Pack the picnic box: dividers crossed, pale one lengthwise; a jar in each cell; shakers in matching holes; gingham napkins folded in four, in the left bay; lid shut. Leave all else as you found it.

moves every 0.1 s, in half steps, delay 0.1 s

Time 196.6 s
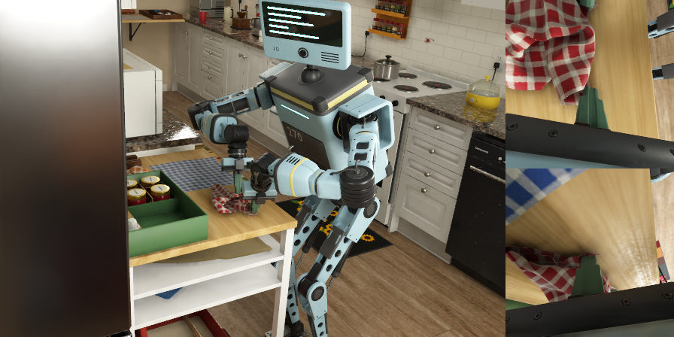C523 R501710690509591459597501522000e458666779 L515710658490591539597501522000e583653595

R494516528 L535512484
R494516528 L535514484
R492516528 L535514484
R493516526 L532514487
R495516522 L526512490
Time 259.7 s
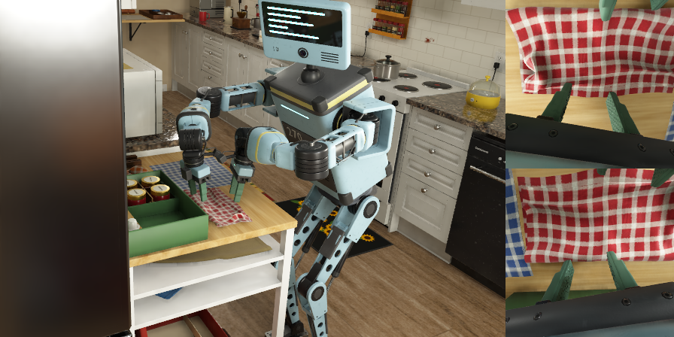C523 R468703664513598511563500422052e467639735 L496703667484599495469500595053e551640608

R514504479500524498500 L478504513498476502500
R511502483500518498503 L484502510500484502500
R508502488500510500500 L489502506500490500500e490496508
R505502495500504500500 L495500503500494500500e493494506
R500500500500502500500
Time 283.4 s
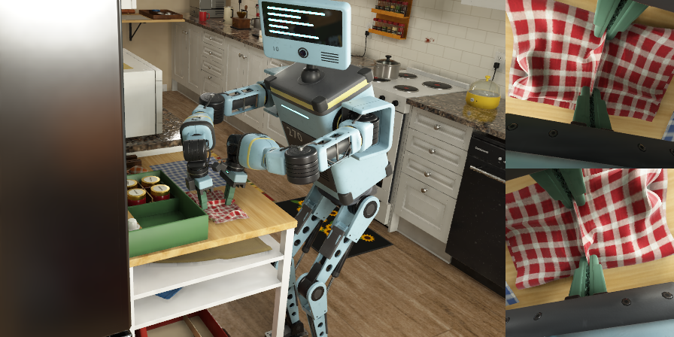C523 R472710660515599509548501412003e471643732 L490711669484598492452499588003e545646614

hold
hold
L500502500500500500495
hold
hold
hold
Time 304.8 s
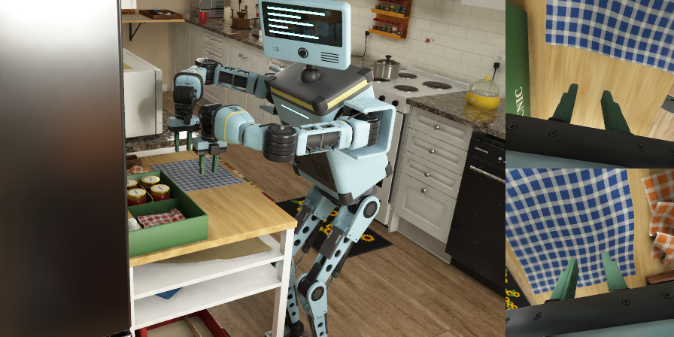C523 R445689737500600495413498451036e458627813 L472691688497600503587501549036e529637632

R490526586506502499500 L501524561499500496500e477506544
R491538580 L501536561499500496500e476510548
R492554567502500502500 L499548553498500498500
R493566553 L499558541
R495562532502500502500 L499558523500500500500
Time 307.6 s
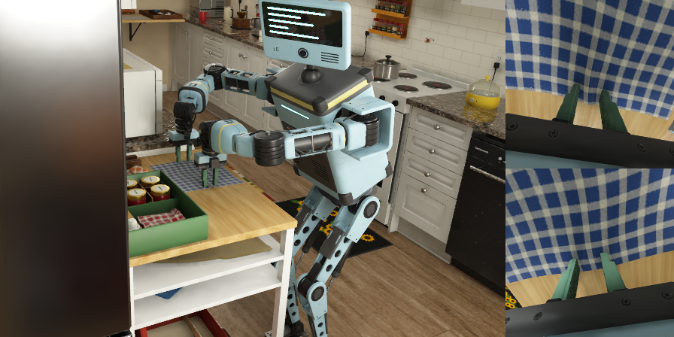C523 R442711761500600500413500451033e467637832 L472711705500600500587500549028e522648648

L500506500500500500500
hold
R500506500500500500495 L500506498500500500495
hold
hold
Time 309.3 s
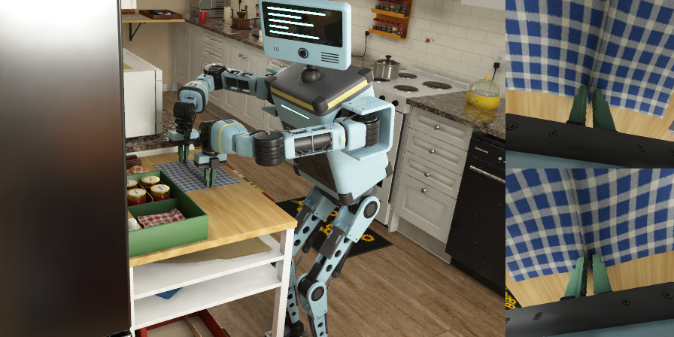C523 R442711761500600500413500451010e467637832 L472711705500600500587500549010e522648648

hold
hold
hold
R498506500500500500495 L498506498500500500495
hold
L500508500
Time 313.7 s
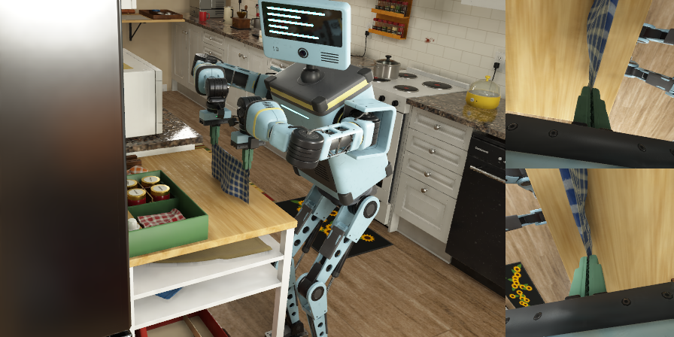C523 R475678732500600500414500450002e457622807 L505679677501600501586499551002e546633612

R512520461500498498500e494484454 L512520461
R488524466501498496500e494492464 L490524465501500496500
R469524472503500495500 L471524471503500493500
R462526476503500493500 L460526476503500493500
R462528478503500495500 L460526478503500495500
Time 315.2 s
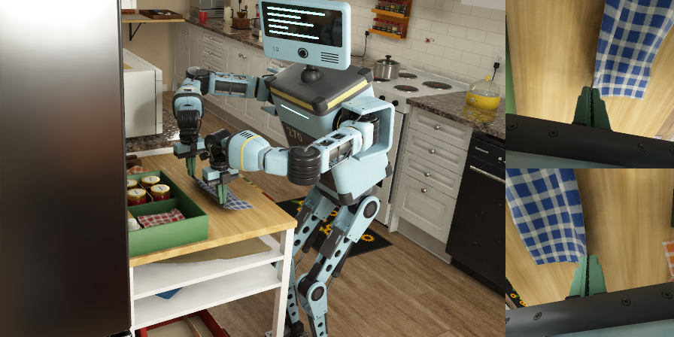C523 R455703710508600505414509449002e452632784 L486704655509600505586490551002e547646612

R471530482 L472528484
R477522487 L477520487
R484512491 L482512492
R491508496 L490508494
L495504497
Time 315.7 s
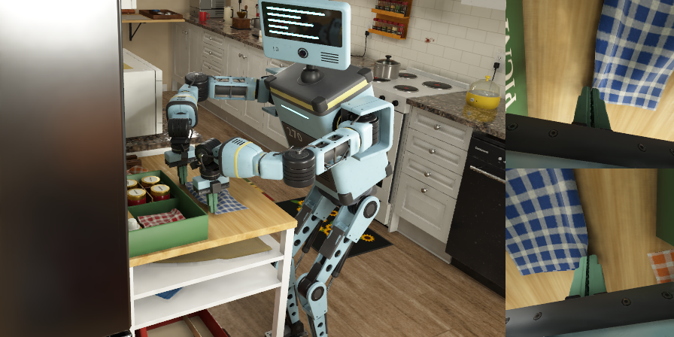C523 R449710707508600505414509449002e452636779 L479710652508600504586491551002e544649616

R500500498
hold
hold
R500500500500500500510 L500498500500500500510
R500498500500500500521 L500498500500498500521
R500496500 L500496500
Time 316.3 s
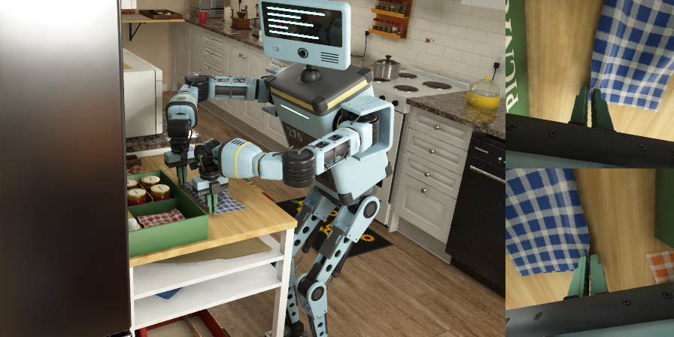C523 R449710706508600505414509449005e452636778 L479710651508600504586491551007e543649616

R500490498500498500515 L500490500500498500512
R503470493498492502500 L504468509500492502500e503478493
R508452488497484503500 L510452516499484504500
R508464488497476503500e501478496 L510464516497476505500
R506486489498470500503e502488489 L508488517499470504503
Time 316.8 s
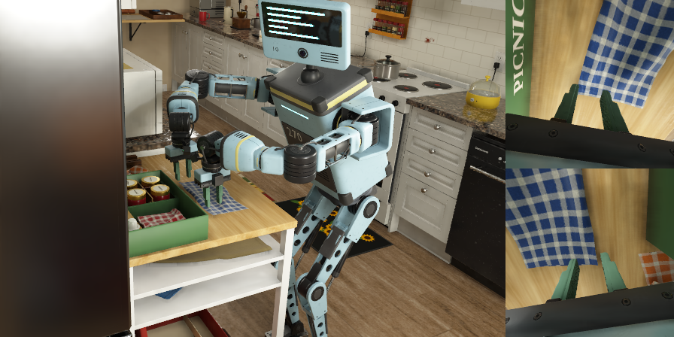C523 R449702704506600503419507442034e452633778 L480702654505600504581493559033e544646614

R505500487498468498500 L508500519500468502500
R505500485496468499500 L511500522500468502500
R507500486498468498500 L514502528498468502500
R509498484498468498503 L512500528499468504504
R508500482496468499500 L512500526499468504500
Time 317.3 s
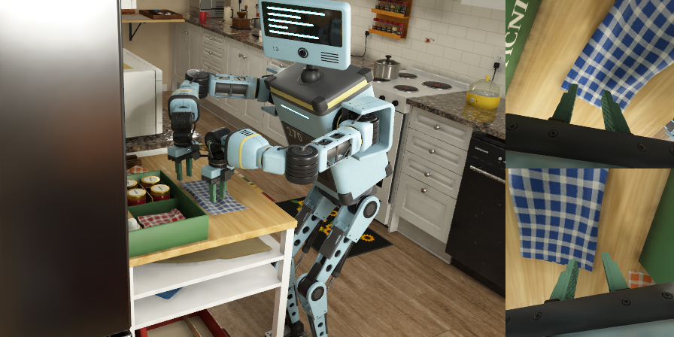C523 R451702701506600503440506420040e453632776 L483702660501600504560496580040e545646614

R506502482496468499500 L512500526500468502500
R506500482498468498500 L512500528500468502500
R508500482498468498503 L514500526498468502500
R511500483496470499500 L514500526499468504500
R509500484496470499500 L514500526501468504504e497498503
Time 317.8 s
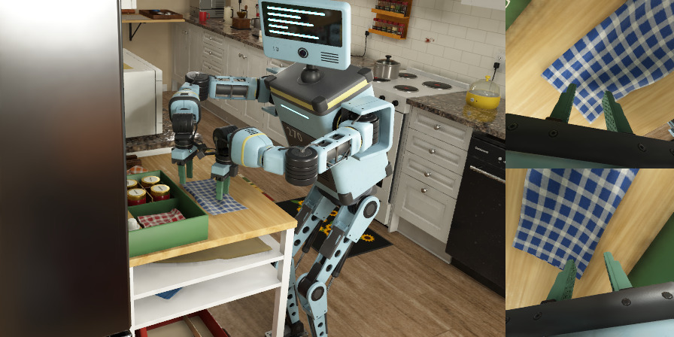C523 R453702696507600501467504406043e453633771 L487702667497600503532498595040e545647614

R506498482498468498500 L512500526500468502500
R506500482498468498503 L512500526498470502504
R509502484496468499500 L511500524498470502500
R511502483496468501500 L508500525500468502500
R514500479498468500500 L503502532500468502500
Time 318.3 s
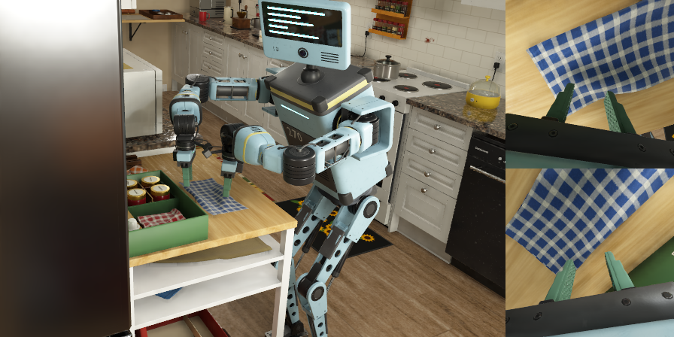C523 R455702692507600500494501400046e454635768 L489702673493600501506500600046e543647615

R517502474500468498500 L500504537500468502500
R519504473502468498500 L496504538500468502500
R519504473500468500503 L492504539500468500503
R521504473500468500500 L492504537500468500500
R519504475500470498500 L493502534498468502500e475500528
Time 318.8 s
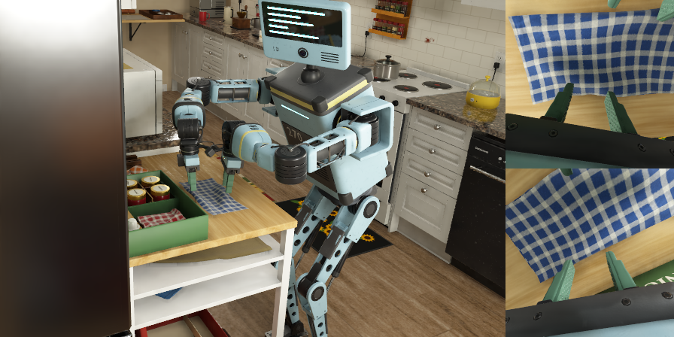C523 R460703684508600502528500404049e455636760 L489703684492600498472499596049e538650622

R516504480500474498500e509498476 L494502530500474502500e481498525
R513504485500480500500 L495502524500480500500
R508500488500486500500 L497502515500486500500
R505502493500492500500 L500504510500492500500
R502500498500496500500
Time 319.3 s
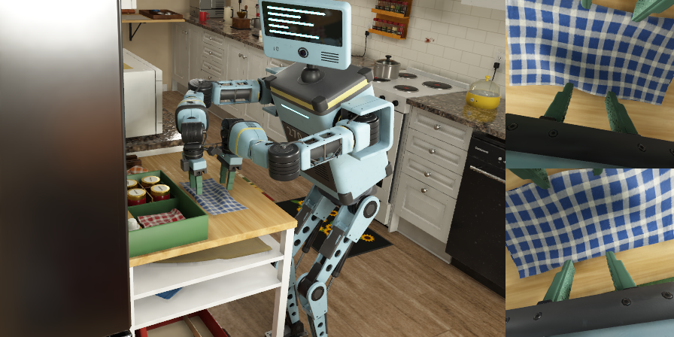C523 R464703679508600504546500411049e458636754 L488704690492600496453500588049e533650628

hold
R500500500
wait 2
R500504500 L498502500
R502508502 L498508500
R503514503 L498514500500498500500
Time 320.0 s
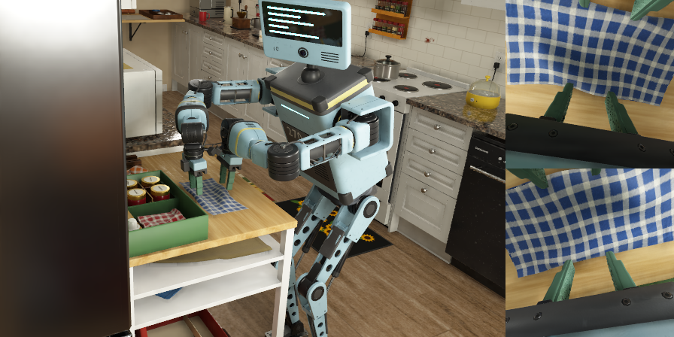C523 R464704679508600504547500412049e458636753 L487704691492600496453500588049e533651628

R503520503 L496520501
R505522503 L496522499
R505520503 L496522499
R502516502 L498516498
R502512502 L498510500
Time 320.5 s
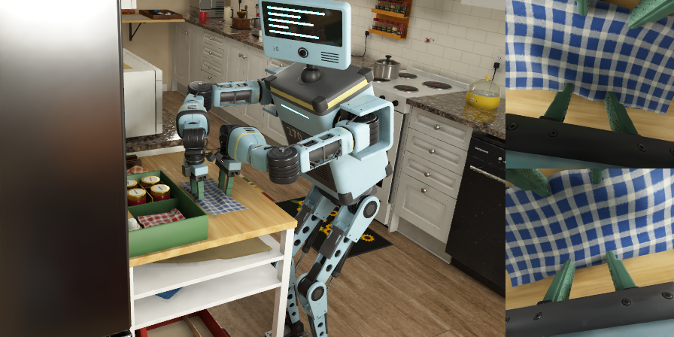C523 R465708680508600504547500412049e458639754 L487709691492600496452500588049e533653629

hold
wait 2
L500502500
R500504500
R500506500 L500504500
R500506500 L500504500
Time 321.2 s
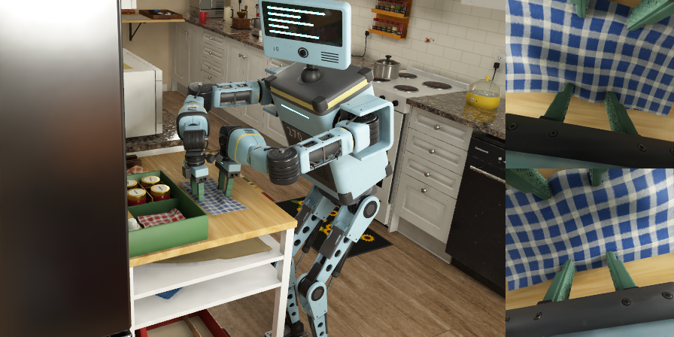C523 R465710680508600504547500412049e458640754 L486711691492600496452500588049e533654629

R500508500 L500504500
L500504500
R500506500500500500496 L500506500500500500495
hold
hold
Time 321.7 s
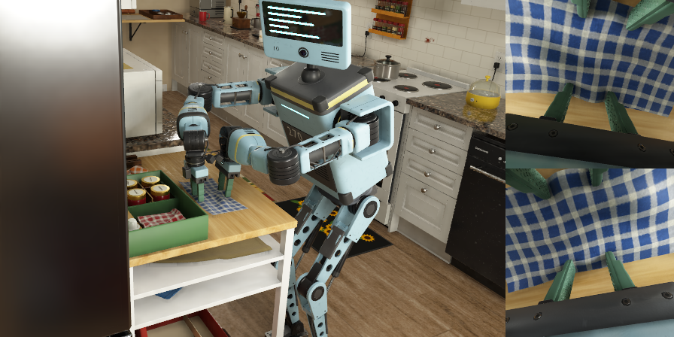C523 R465711680508600504547500412045e458640754 L486711691492600496452500588045e533654629

hold
R500508500500500500495 L498506500500500500495
R500506500
L500504498
hold
R500506502500500500495 L500506498502500500495
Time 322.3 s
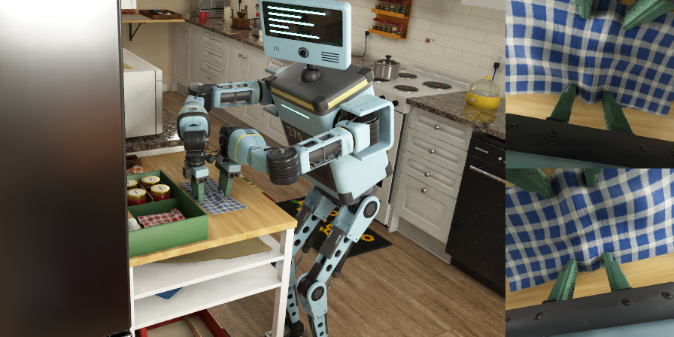C523 R465711680507600504547500412040e458640754 L486711691492600495452500588040e533654630

hold
R498506500 L500506500500500500500
hold
hold
R500508500
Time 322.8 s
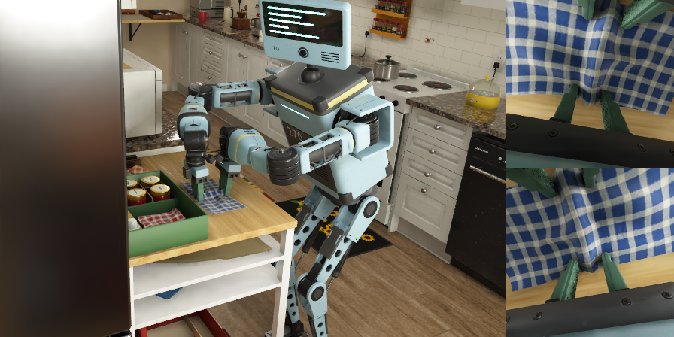C523 R465711680507600504547500412035e458640754 L486711691492600496452500588035e533655629

hold
hold
R498506500
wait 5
R500508500
hold
hold
R498506500
hold
hold
hold
R500508500
hold
hold
R498506500
hold
hold
R500508500
hold
hold
R498506500
hold
hold
R500508500
hold
hold
hold
R498506500
hold
hold
R500508500
hold
hold
hold
R498506500
hold
hold
R500508500
hold
hold
R498506500502500498494 L500506498500500500495
hold
R500508500500500500500
hold
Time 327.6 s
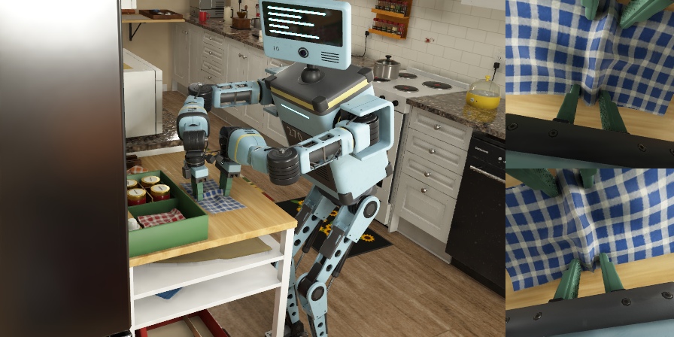C523 R465711680508600504547500412030e458640754 L486711691492600496452500588030e533655629

R500506500500500500495 L498506500500500500495
hold
L500508500502500500497
L500506500502500500490
R500508500
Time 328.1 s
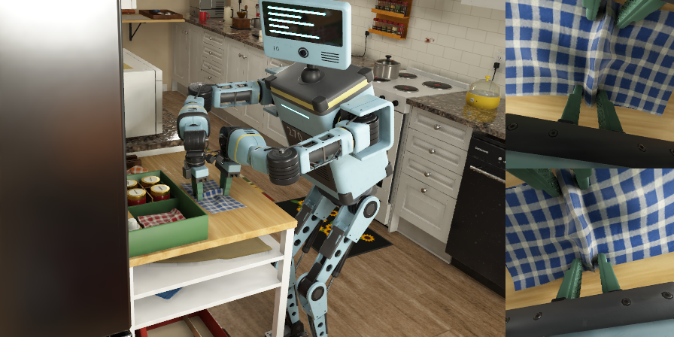C523 R465711680507600504547500412025e458640754 L486711691492600496452500588023e533655629

L500506500500500500509
hold
hold
R500506500
hold
R500506500500500500495 L500506498500500500495
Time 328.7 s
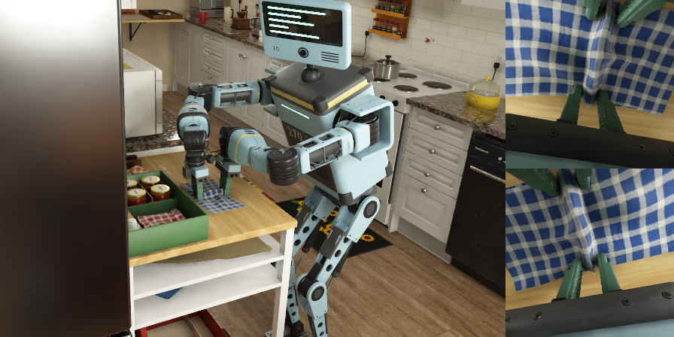C523 R465711680507600504547500412025e458640754 L486711691492600496453499588024e533655629

hold
R498508502
hold
R498506500502500500495 L500508500500500498495
hold
R500508500 L500506500
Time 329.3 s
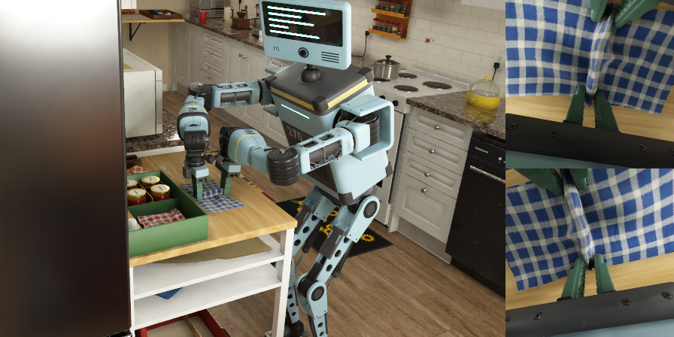C523 R465711680507600504547500412016e458640754 L486711691492600496453500588015e533655629

hold
R500506500500500498495 L500506498500500500495
hold
hold
R498508502
R498508502500500500497 L500506498500498500497
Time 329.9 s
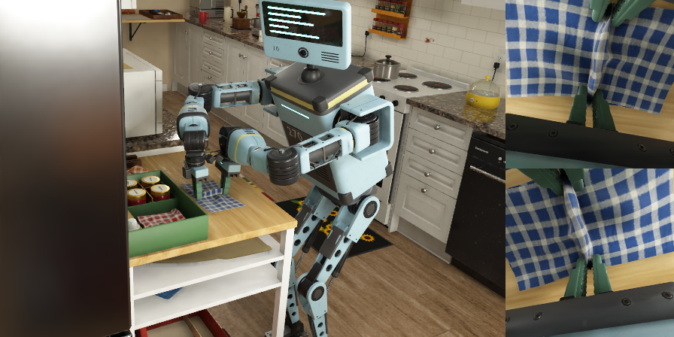C523 R465711680508600504547500412011e458640754 L486711691492600496453500588010e533655629

R498508500500500500497
R500506500500500500497 L500508500500500500500
hold
L500506500500500500495
R498508500
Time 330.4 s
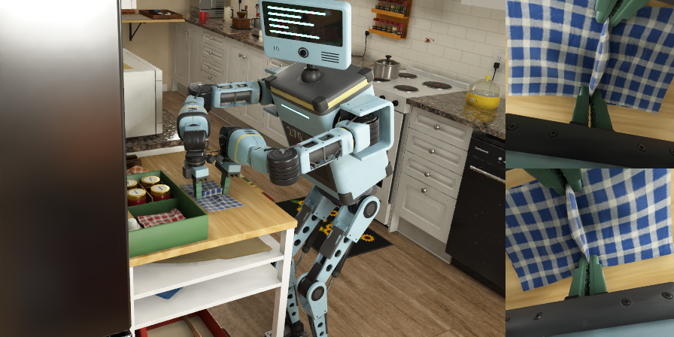C523 R465711680508600503547499412003e458640754 L486711691492600496452500588005e533655629

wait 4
R498506500 L500508498
hold
L500506498
hold
R500508500
hold
hold
R498506500502500500500 L500504500
R498502500 L500502500
R500496500 L500496498
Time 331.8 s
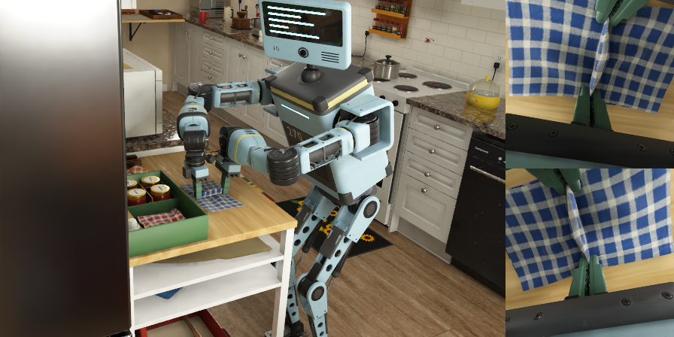C523 R465711680508600504547500412003e458640754 L486711691492600496452500588003e533655629

R500488500 L500488498
R500480500500500500490 L500480500
R500476502 L500476500500500498500
R500474502 L500474500
R500474500 L500474500
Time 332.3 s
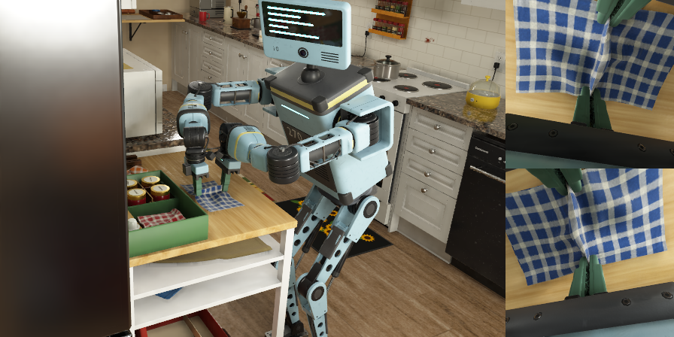C523 R465707680508600504547500412003e458638754 L486707691492600496452500588003e533653629

R500478500 L500478500
R500484500 L500484500
R500490500 L500490500
R500494500 L500494500
hold
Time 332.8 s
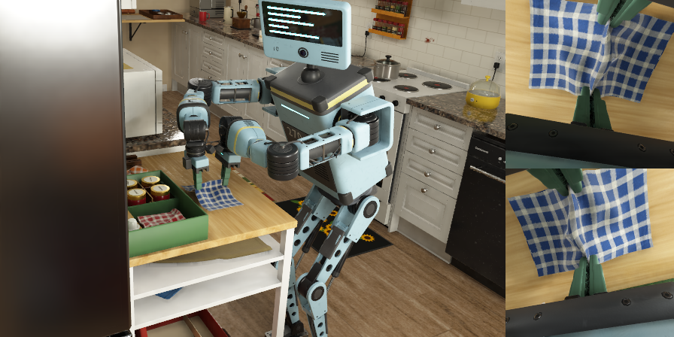C523 R465701680508600504547500412003e457635755 L486702691492600496452500588003e532650629

hold
hold
R500494500 L500494500
R500488500 L500486500
R500476500 L500476500
R500464500 L502464500498500500500
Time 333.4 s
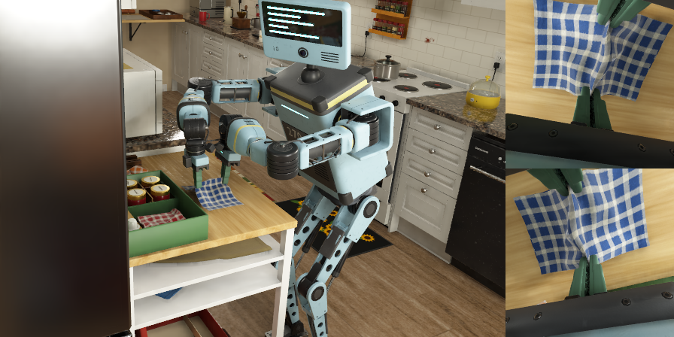C523 R465700680508600504547500412003e457635755 L486700691493600496452500588003e532649629

R500450500 L502448500
R500442500502500498500 L502440498498502500500
R502438498 L500438490e500460492
R501442496500502498500 L502440483498502502500
R501454494500512498500 L504450481498510502500
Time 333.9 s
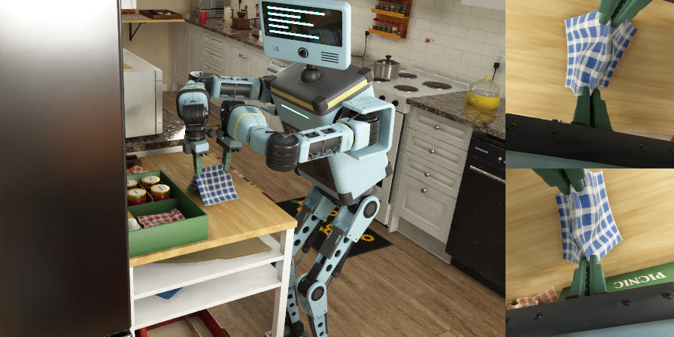C523 R465688680509600505547500412003e458628755 L486688690492600495453501588003e531642629

R501462494498520498500 L504464481498520498500
R501470494498524500500 L502472479496526499500e511468485
R501472494496528501500 L501476477496526499500e515458482
R503474493496528499500 L505476474496528499500e517466482
R502474491496528499500 L506476470496528499500e520476479
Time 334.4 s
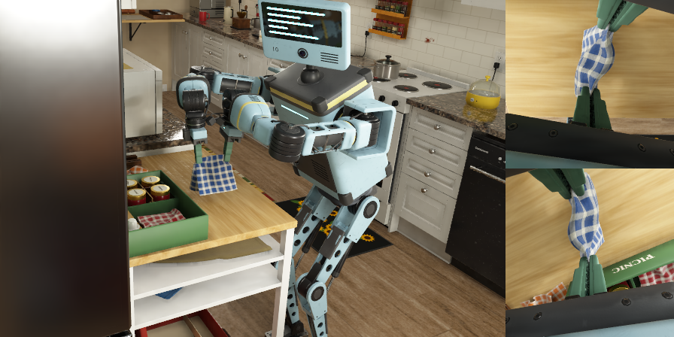C523 R465675679510600501530498405003e458623755 L487676684490599494470503595003e534633624

R502472489496528499500 L505476468496528499500e520484479
R502474489498528498500 L503474469496528499500
R500476492498528498500 L503474469498528498500
R502476489496528501500 L503474467496526499500
R501478487496526501500 L502476465496526499500
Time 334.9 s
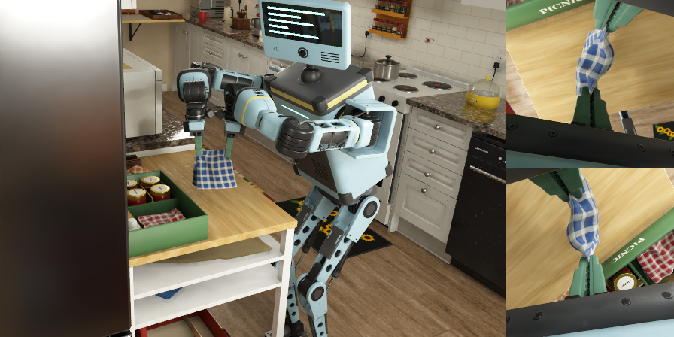C523 R466668676510599495503494400003e459619756 L488668676489599494496506600003e539628619

R501478487496526499500 L501476465496528501500
R501480485496528499500 L499478466496528501500e523476483
R499482486494528501500 L496482464494528501500e525464484
R499484486495526503500 L492484465493526504500e523476485
R499484486493526506500 L491486467493526504500e518488488
